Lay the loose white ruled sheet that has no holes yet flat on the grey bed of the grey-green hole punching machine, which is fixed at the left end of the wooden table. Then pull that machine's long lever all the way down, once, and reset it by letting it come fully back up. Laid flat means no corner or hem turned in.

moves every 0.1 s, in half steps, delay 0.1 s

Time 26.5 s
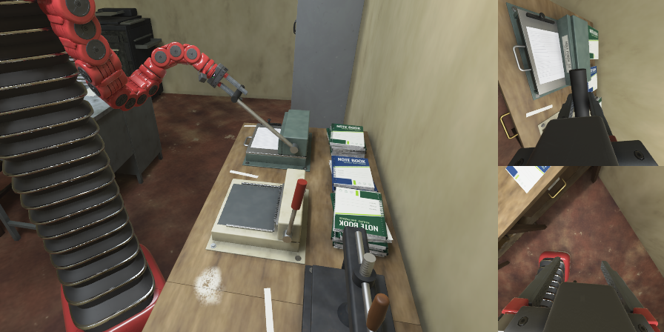C533 R344585291500600500417500444080e317519332 L491609532578561486560421488026e398591526

L460580510
L471562508
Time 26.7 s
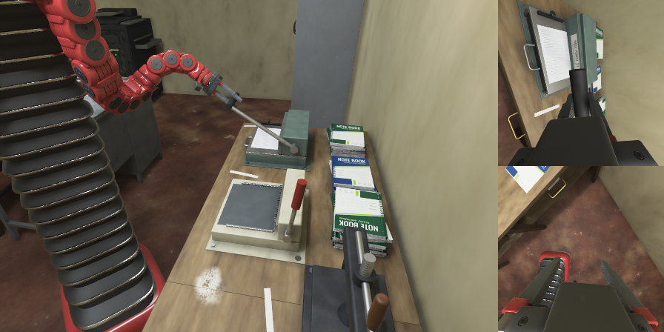C533 R344585290500600500417500444080e317519332 L486616533578560485559420489026e393595523

L481544505
hold
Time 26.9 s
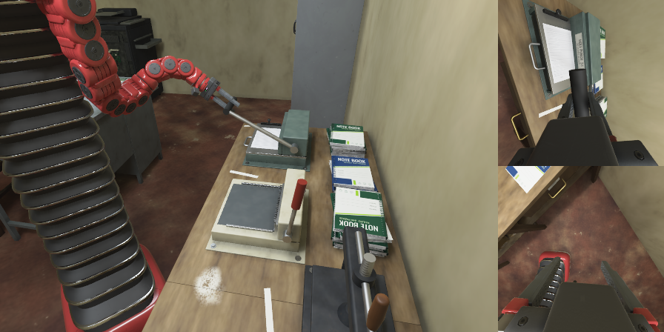C533 R344585290500600500417500444080e317519332 L484621533579560485559420489026e390598521

hold
hold
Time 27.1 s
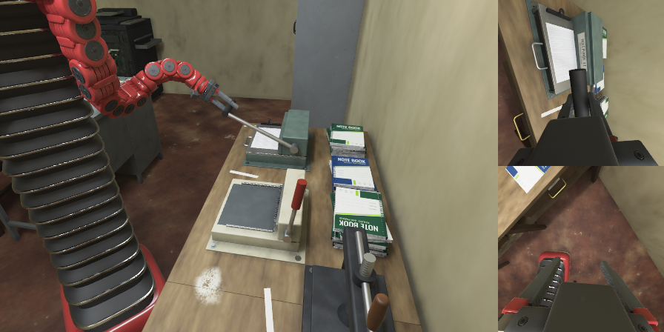C533 R344585291500600500417500444080e317519332 L483622533579560485559420489026e389598521

hold
L499508502
L504498501500500504500
L515478500
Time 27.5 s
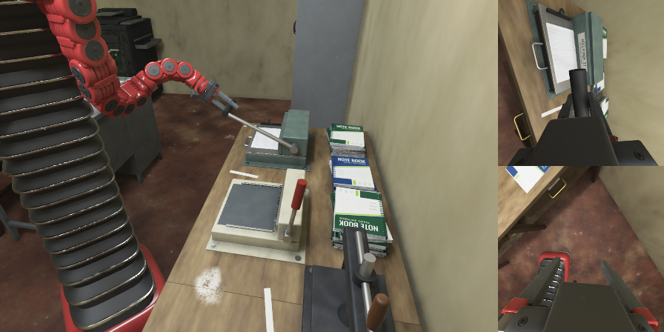C533 R344585291500600500417500444080e317519332 L483622533579560485559420489026e389598521

L527456498500500504500
L541436495500500504500
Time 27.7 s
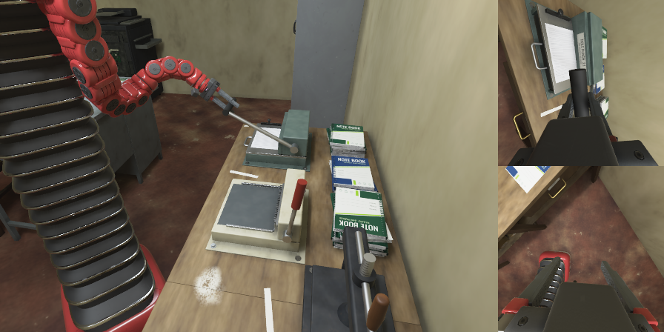C533 R344585291500600500417500444080e317519332 L484620533578561485560421489026e390597522

L555420492500500506500
L571406489
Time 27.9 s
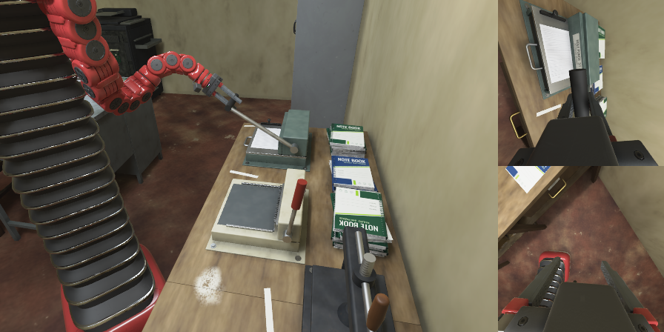C533 R344585291500600500417500444080e317519332 L489613532577562485561422488026e396593525

L585400486500500506500
L594402485500500504504
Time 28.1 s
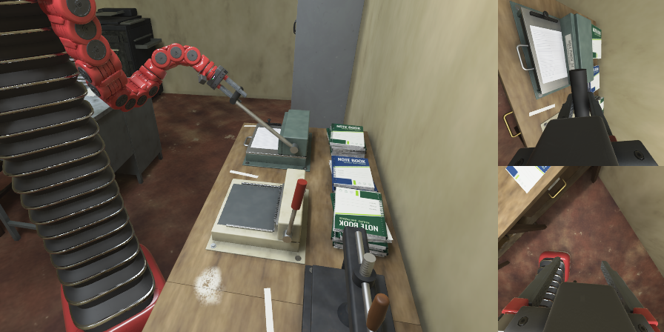C533 R344585291500600500417500444080e317519332 L495606531576564485563423488026e404588528

L604404483500500504490
L611412481500500504490
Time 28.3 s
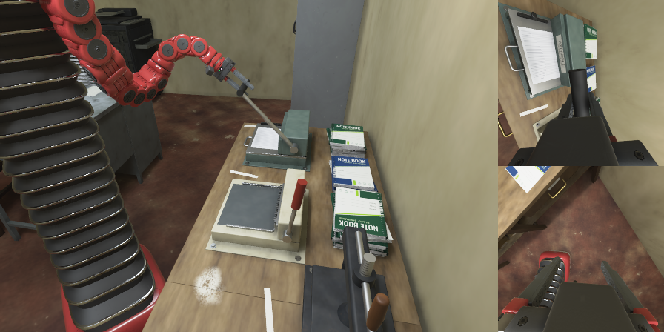C533 R344585291500600500417500444080e317519332 L501600530575565485564424488026e408585529

L617418482500498504500
L624426480501498503500
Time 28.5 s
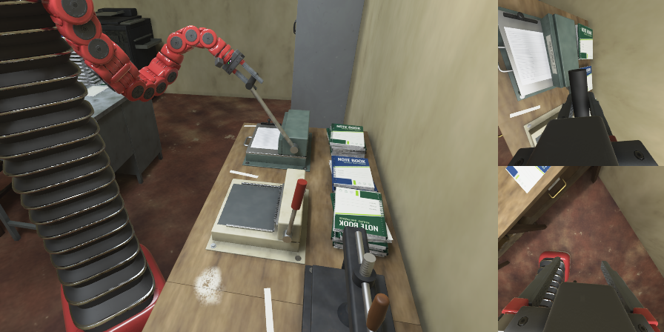C533 R344585291500600500417500444080e317519332 L509593528574566485565425488026e418580530

L627436479501498503500
L631446479501498503500
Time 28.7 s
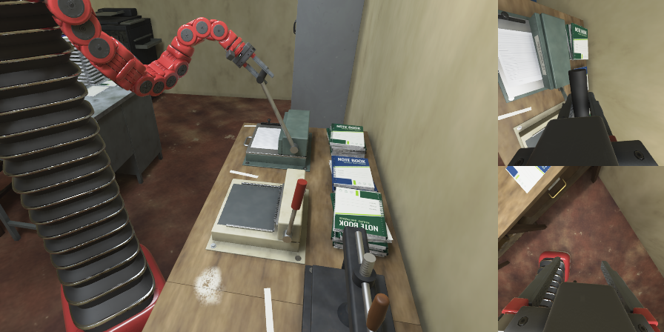C533 R344585291500600500417500444080e317519332 L519588526573567486566426487026e429573529

L633456479500498504500
L628466480
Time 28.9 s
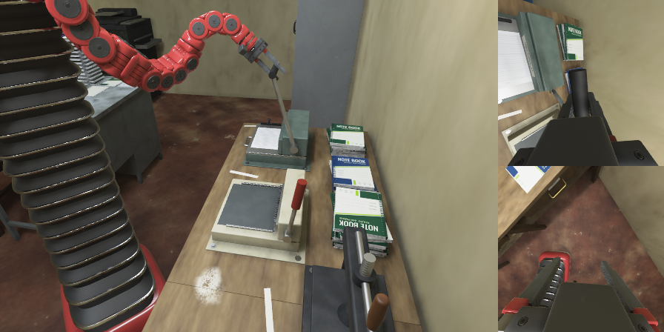C533 R344585291500600500417500444080e317519332 L532583524571569485568427487026e444565525

L623476482501498503500
L607484484
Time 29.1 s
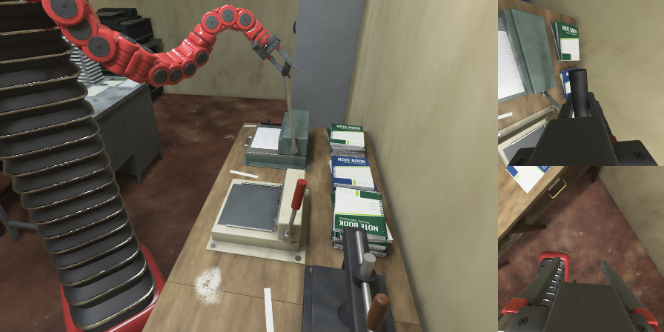C533 R344585291500600500417500444080e317519332 L540582522570570485568428487026e450562523

L589492488502498501500
L563494493
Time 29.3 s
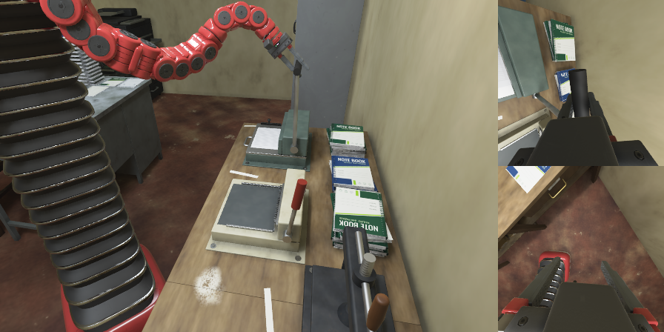C533 R345585291500600500417500444080e317519332 L549581521570570486569429487026e458557519

L543496495500498500534
L522494500501498498500
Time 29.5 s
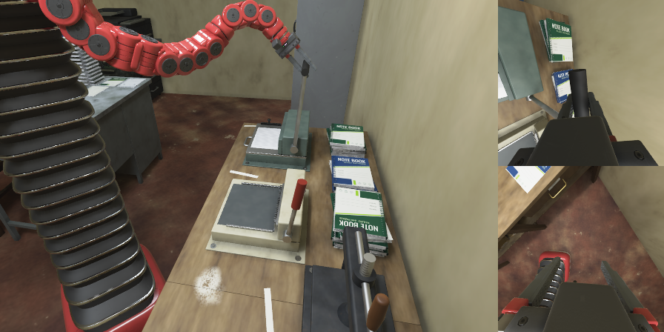C533 R345585291500600500417500444080e317519332 L555581520569571486570429487026e464553515

hold
L496492505
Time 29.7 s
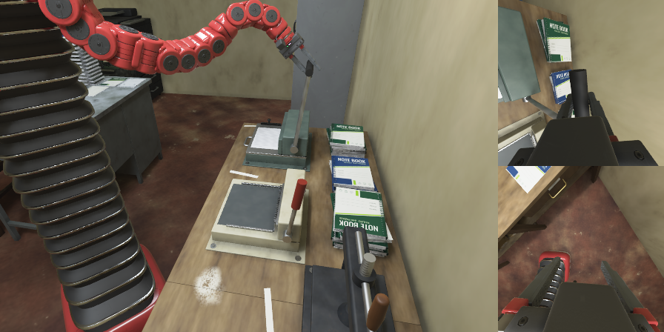C533 R345585291500600500417500444080e317519332 L557581520569571486570430487036e466551513

hold
hold
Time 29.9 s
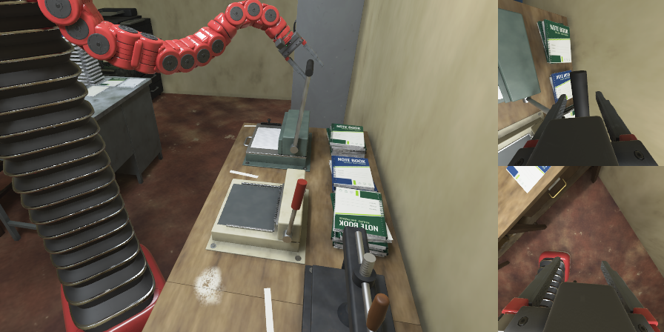C533 R344585291500600500417500444080e317519332 L556581520570571487569429487060e466551513

hold
hold
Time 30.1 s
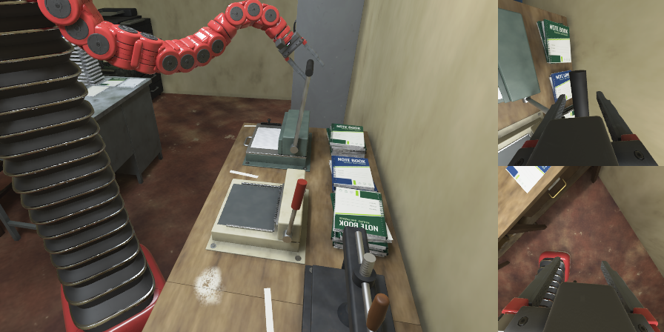C533 R344585291500600500417500444080e317519332 L557581520570571487569429487060e466552513

hold
hold
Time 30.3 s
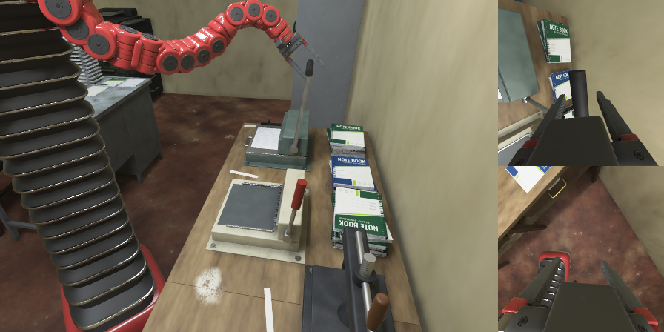C533 R344585291500600500417500444080e317519332 L557581520570571487569429487060e466552513

hold
hold
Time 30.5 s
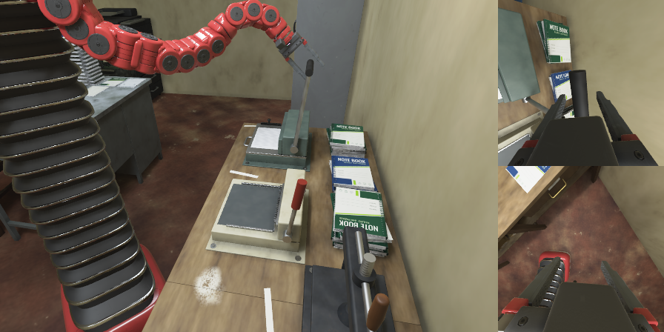C533 R344585291500600500417500444080e317519332 L557581520570570487569429487060e466552513

hold
L491490501500500500503
L481482503500500500507
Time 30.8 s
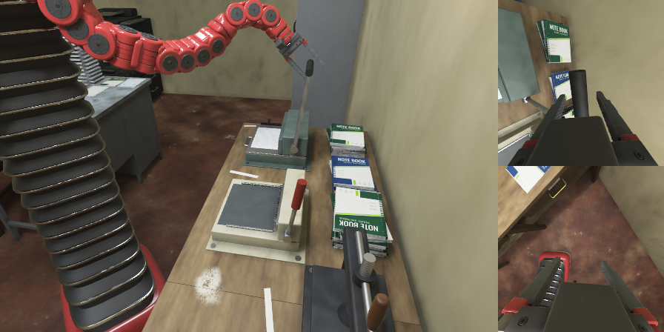C533 R344585291500600500417500444080e317519332 L557581520570571487569429487062e466552513

L467468506
L453452509500500500506
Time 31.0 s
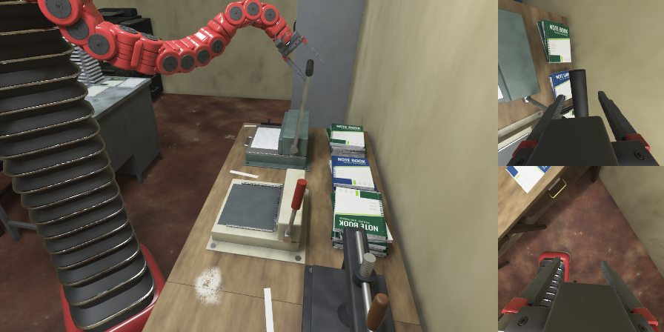C533 R344585291500600500417500444080e317519332 L556580520570571487569429487067e466552513

L437436514
L425426516500500500505
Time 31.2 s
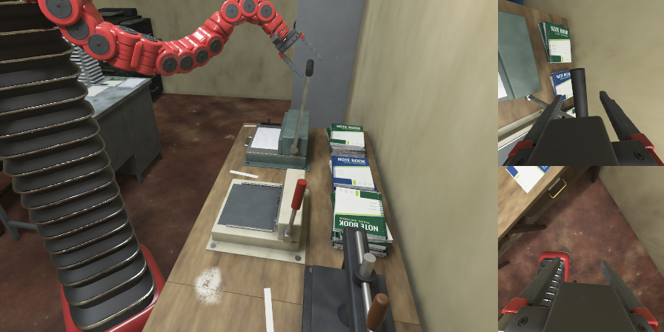C533 R344585291500600500417500444080e317519332 L552576521570570487569429487073e464551515

L423426515499502502500
L430432515
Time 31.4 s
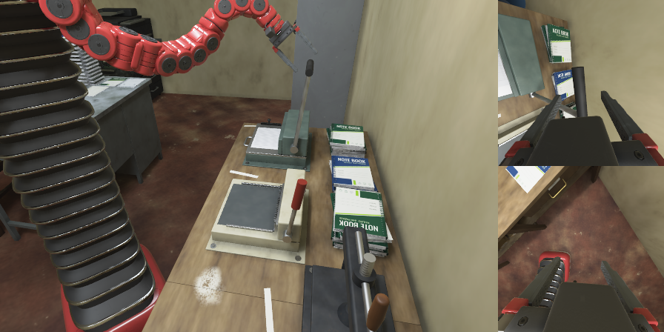C533 R344585291500600500417500444080e317519332 L547570522570570487569429487078e461550518

L444446510
L460460508
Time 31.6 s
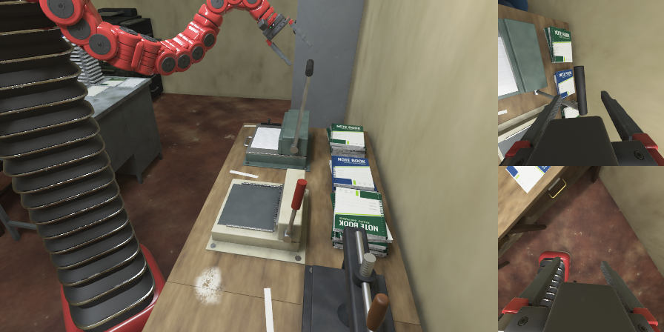C533 R344585291500600500417500444080e317519332 L542565523570571487569429487078e457548521

L474476505
hold
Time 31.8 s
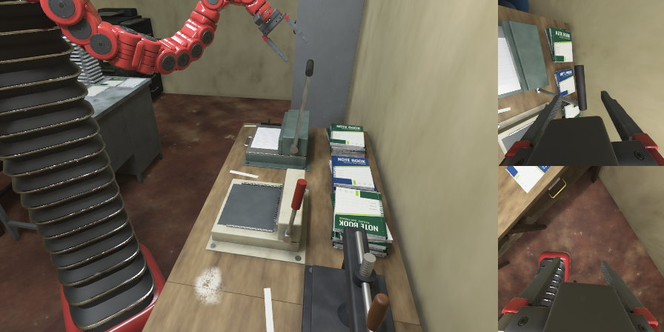C533 R344585291500600500417500444080e317519332 L539563523569571487569429487078e455546523

hold
hold
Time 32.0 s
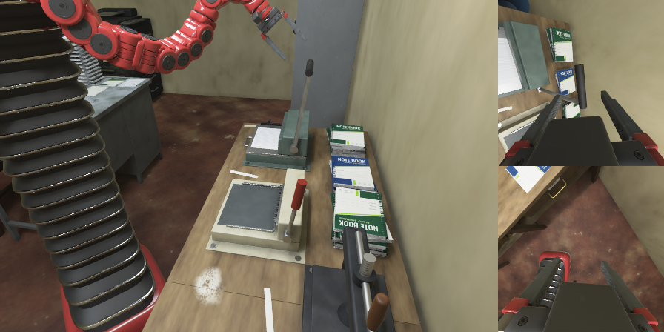C533 R344585291500600500417500444080e317519332 L538562523569571486570429487078e455545524

hold
hold
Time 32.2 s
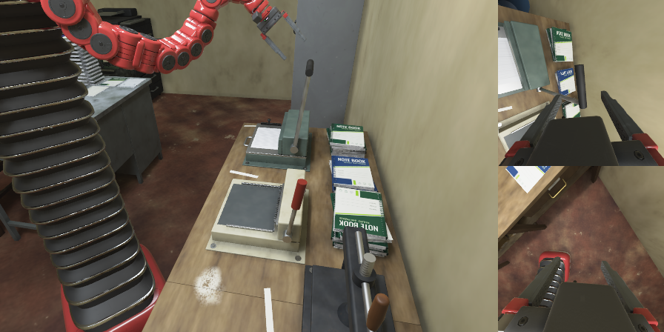C533 R344585291500600500417500444080e317519332 L538562523569571486570430487078e455545524

hold
hold
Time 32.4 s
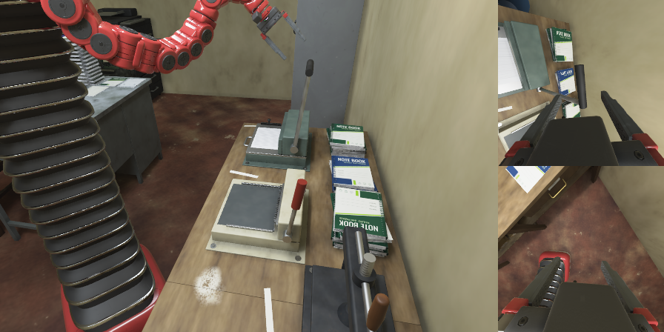C533 R344585291500600500417500444080e317519332 L538562523569571486570430487078e455545524

hold
hold
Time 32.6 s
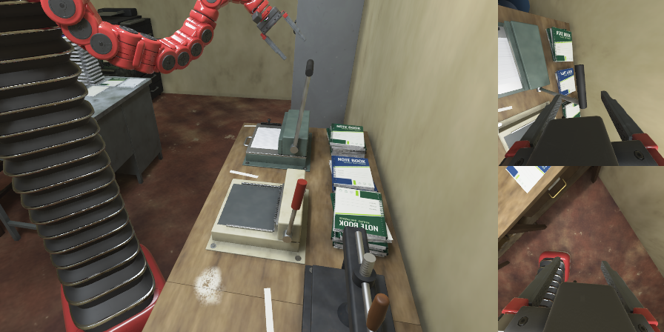C533 R344585291500600500417500444080e317519332 L538562523569571486570430487078e455545524

hold
hold
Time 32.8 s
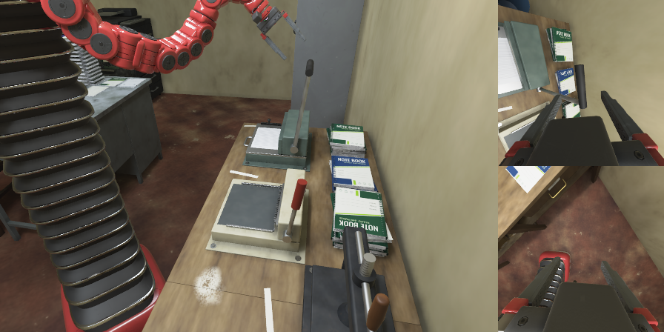C533 R344585291500600500417500444080e317519332 L538562523569571486570430487078e455545524

done
